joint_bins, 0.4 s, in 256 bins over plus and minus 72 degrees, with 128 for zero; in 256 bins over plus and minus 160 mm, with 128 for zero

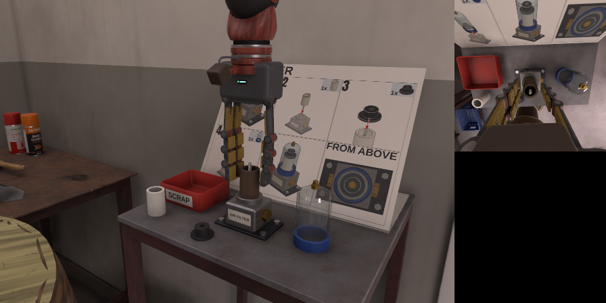R joints -14 5 35 102 0 37 -6, 505 120 103, 0 0 -100, 34 -94 0, 48. Torso joints 249. Camera 154 -320 305, 54 79 -29, 82 -57 0

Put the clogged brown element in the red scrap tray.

128 128 128 128 128 128 128 52 128
